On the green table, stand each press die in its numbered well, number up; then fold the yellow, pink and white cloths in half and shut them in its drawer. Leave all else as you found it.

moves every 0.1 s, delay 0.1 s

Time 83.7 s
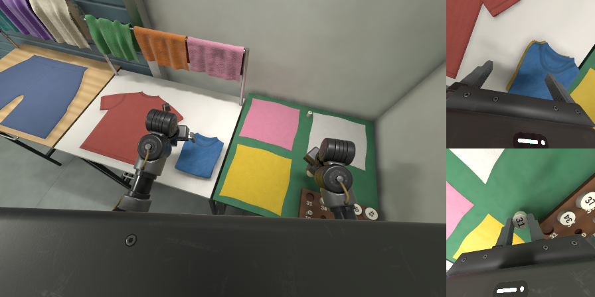C561 R586674315512599509561500421030e586639238 L454667350501596529600500496110e432639263

R495504452500505500500e513493455
R496507458500505500500e509492459
R497512472e501495471
R498516487e495498484
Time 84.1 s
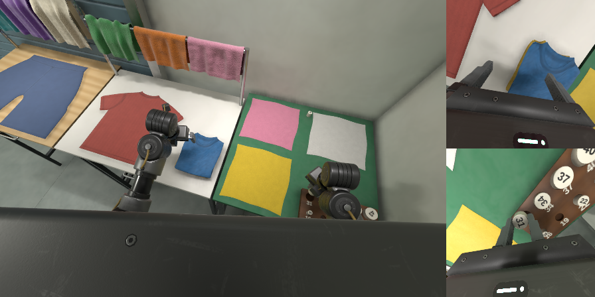C561 R584676297512599509556500417030e590637221 L454667350501596529600500496110e432639263

R499513497e494500494
Re498500499
hold
hold
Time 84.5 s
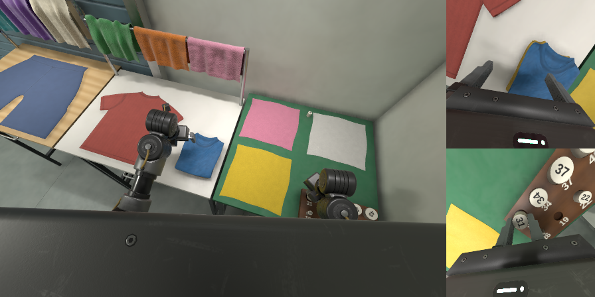C561 R584680295512599508555500417030e589636216 L454667350501596529600500496110e432639263

hold
R500501500
R501503500
R501504500
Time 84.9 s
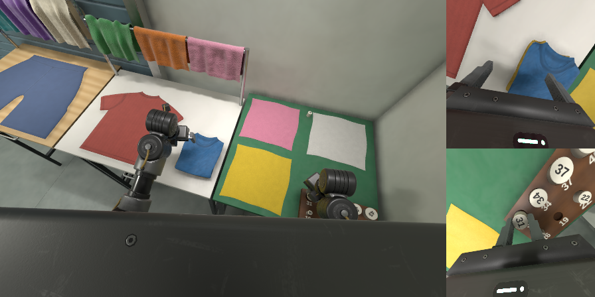C561 R584680295512599508555500417030e589636216 L454667350501596529600500496110e432639263

R500504500
R500504500
R500505499
R500505500
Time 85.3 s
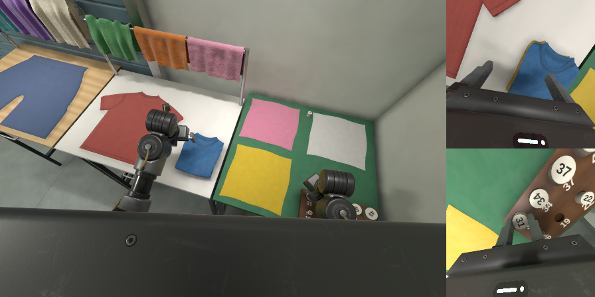C561 R584682295512599508555500417030e588636216 L454667350501596529600500496110e432639263

R499505500
R500504500
R500503500
hold
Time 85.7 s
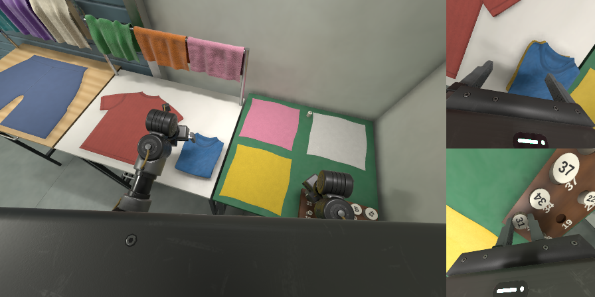C561 R584683295512599508555500417030e587637216 L454667350501596529600500496110e432639263

hold
R500500500
hold
hold
R500500500500500500511
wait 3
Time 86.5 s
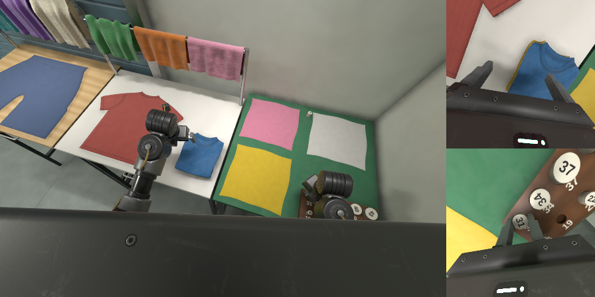C561 R584684295512599508555500417030e587637216 L454667350501596529600500496110e432639263

hold
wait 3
R500490500
R501481503500499500500
R504480517501496499500
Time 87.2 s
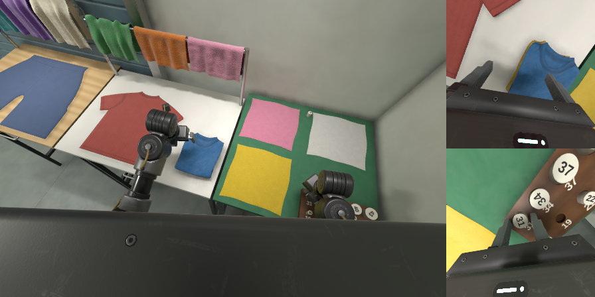C561 R584682295512599508555500417041e587637216 L454667350501596529600500496110e432639263

R507486532503493499500
R509494545504491498500
R510498551504490497500
R510500553504489496500
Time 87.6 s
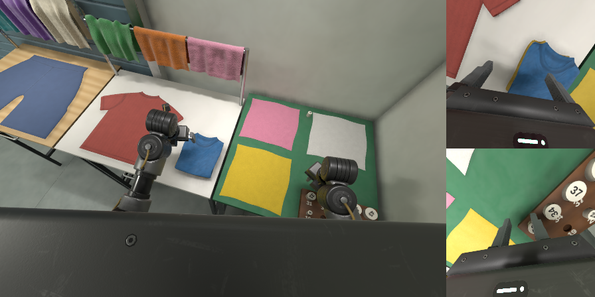C561 R586677308513598513563502422041e588638224 L454667350501596529600500496110e432639263

R511500552505489496500
R511500552505489497500
R510501552505489497500
R510500552505489497500
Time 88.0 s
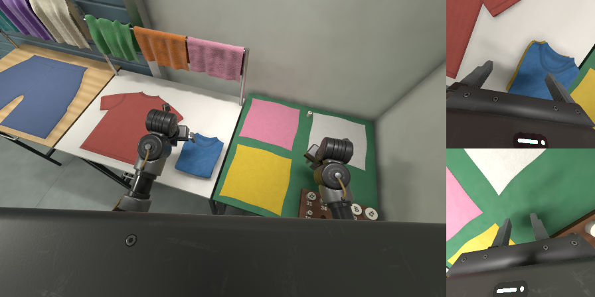C561 R591677328515597521574503433041e583640240 L454667350501596529600500496110e432639263

R510500552505489497500
R510500552505489497500
R510500552505489496500
R511500552505488496500
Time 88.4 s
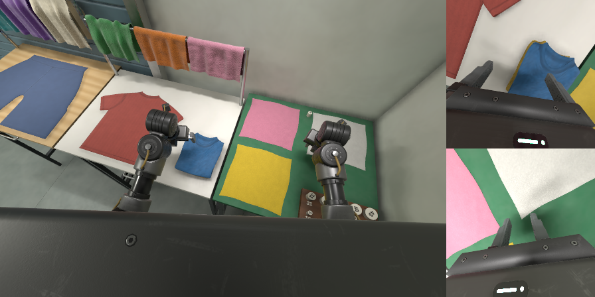C561 R595678348515595529583503444041e577639255 L454667350501596529600500496110e432639263

R511500553506488497500
R510501552505489497500
R510500552505489497500
R510500552505489496500
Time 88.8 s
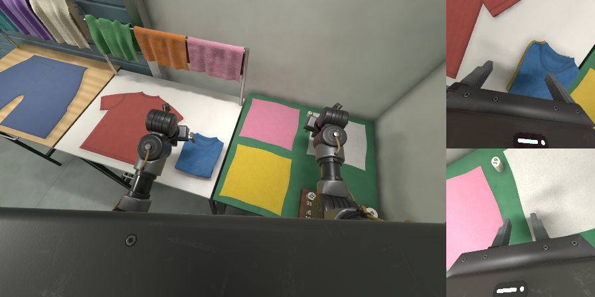C561 R599678368514592537591503458041e574635270 L454667350501596529600500496110e432639263

R510500552505489497500
R511502551505490497500
R511504549505491497500
R511508538
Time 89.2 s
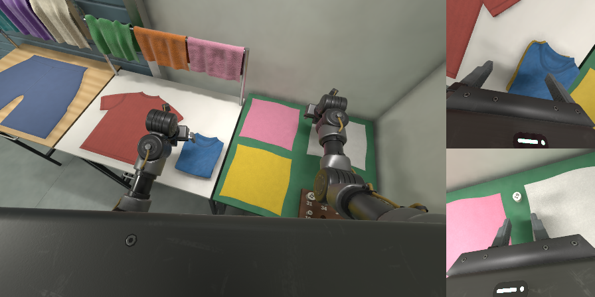C561 R602678388512589544596501471041e576626287 L454667350501596529600500496110e432639263

R509509526
R506507513
hold
R501500500500500500500
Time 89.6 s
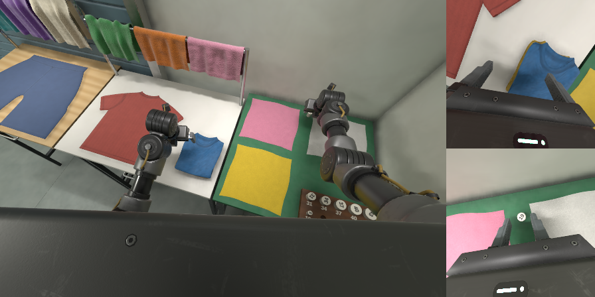C561 R605681398512588546597500474041e580616298 L454667350501596529600500496110e432639263

hold
hold
R501502500
R502504501
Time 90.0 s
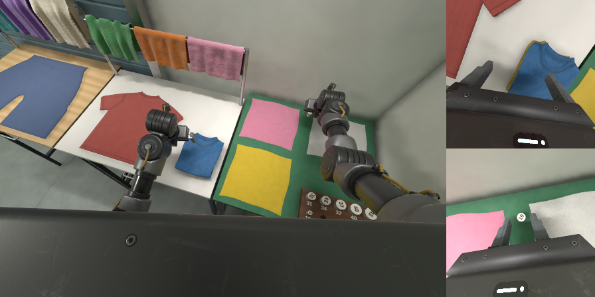C561 R605681398512588546597500474041e580616299 L454667350501596529600500496110e432639263

R502507503
R503509504
R502508504
R502506502
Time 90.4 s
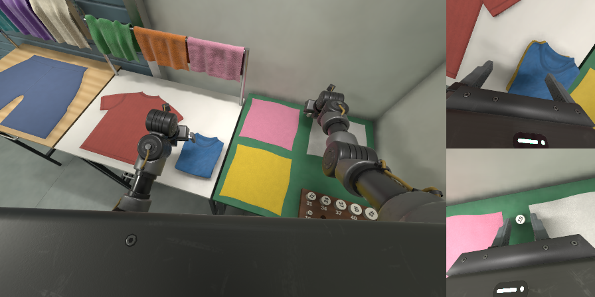C561 R606684399512588546597500474041e581614301 L454667350501596529600500496110e432639263

hold
hold
hold
R500500500500499500496
hold
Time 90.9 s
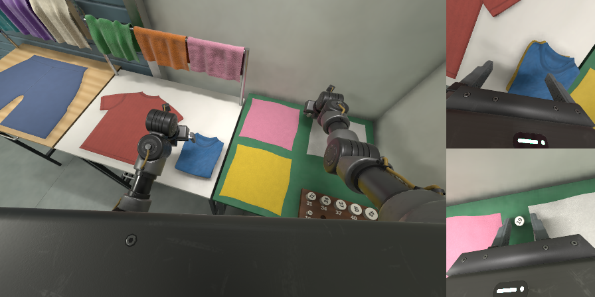C561 R607685399512588546597500474041e581612302 L454667350501596529600500496110e432639263

R500500500500500500496
hold
R499500500500500500496
hold
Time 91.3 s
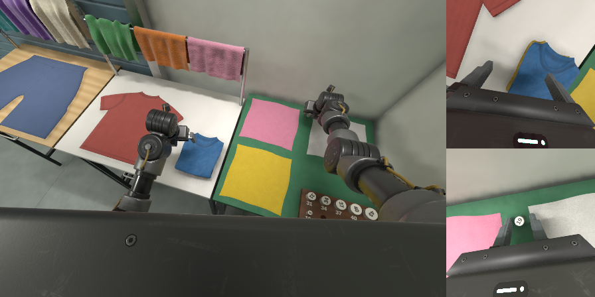C561 R606685399512588546597500475037e581612302 L454667350501596529600500496110e432639263

R500500500500500500496
hold
R500500500500500500496
hold
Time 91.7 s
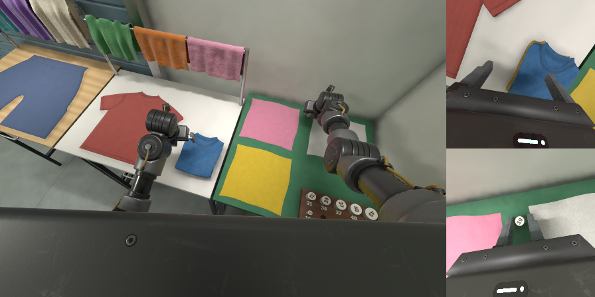C561 R606685399512588546597500475029e581612302 L454667350501596529600500496110e432639263

R500499500500500500496
hold
R500500500500500500496
hold
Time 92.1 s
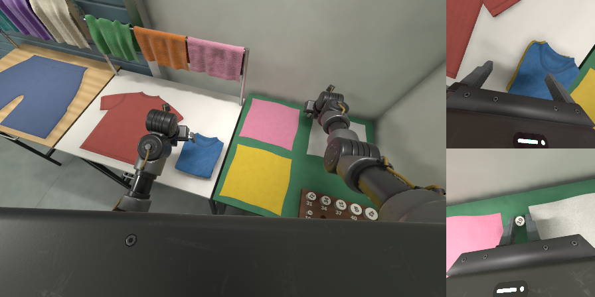C561 R606685399512588546597500475021e581612303 L454667350501596529600500496110e432639263

R500500500500500500496
hold
R500500500500500500496
R500500500500500500505
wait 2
R499490497
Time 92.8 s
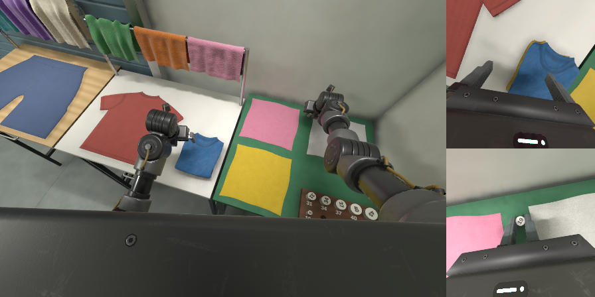C561 R607685399512588546597500475018e581612303 L454667350501596529600500496110e432639263

R497481493
R491476483501499500500
R485478473
R479486462500498500500
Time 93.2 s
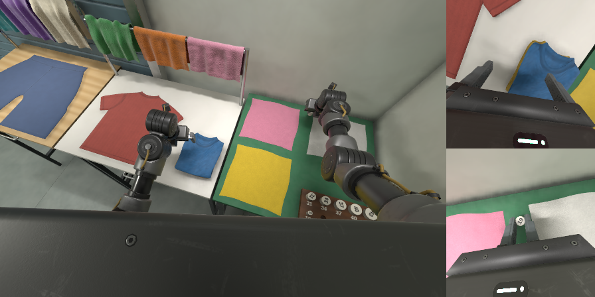C561 R605680397512588546597500475018e580617297 L454667350501596529600500496110e432639263

R475492458500497500500
R474497456500497500500
R474498456500497500500
R474499455500497500500
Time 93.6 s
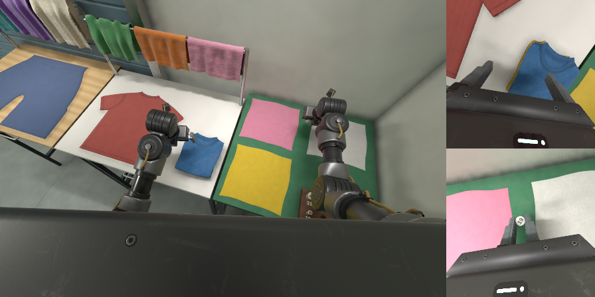C561 R596675382510588547598500478018e574630280 L454667350501596529600500496110e432639263

R474499455500497500500
R473498455500497500500
R473498456499497500500
R473498455499496500500
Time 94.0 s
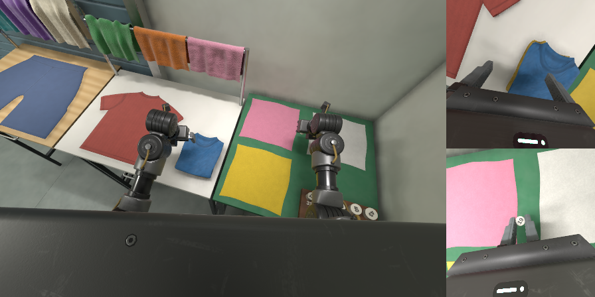C561 R587674365509587548598500482018e569638262 L454667350501596529600500496110e432639263

R473498455500496500500
R473498455500497500500
R474498457500497500500
R479499465
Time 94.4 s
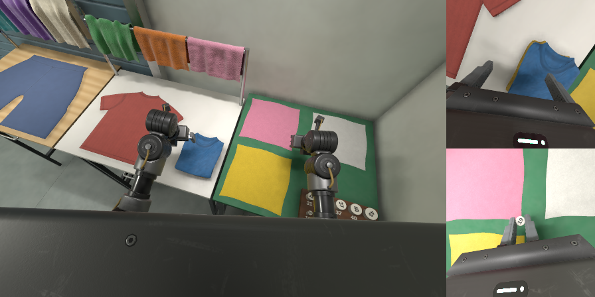C561 R576673347507588548599500486018e568641245 L454667350501596529600500496110e432639263

R485499474500498500500
R492500487
hold
hold
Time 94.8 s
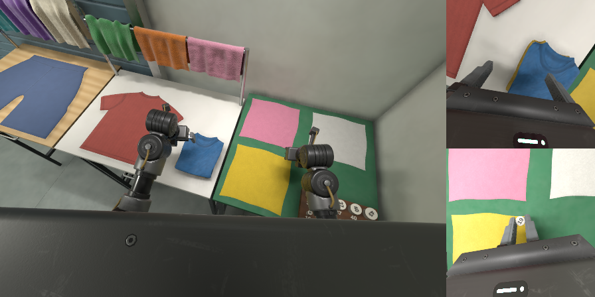C561 R570673337506588548599500489018e572642234 L454667350501596529600500496110e432639263

hold
hold
B496500496
B485500484
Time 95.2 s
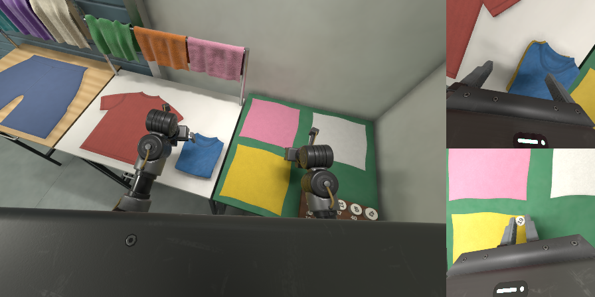C561 R570673336506588548599500489018e572642234 L454667350501596529600500496110e432639263

B469501468
R501498495 B455502452
L502496495 B445503443
R501497495 L502497496 B441503440
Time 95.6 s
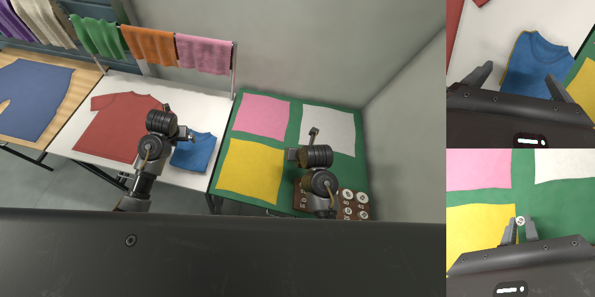C562 R570673336506588547599499489018e572641232 L454667349501596529600500496110e433639261

B444503444
B453502452
B467501466
L499502503 B484501484
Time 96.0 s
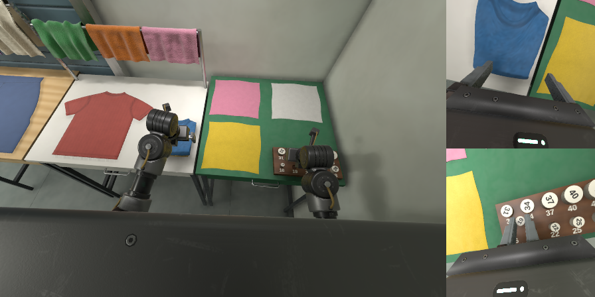C561 R570673337505587548599500489018e571642235 L454666350501595530600500496110e432639264

R499502504 L498502503
hold
hold
hold
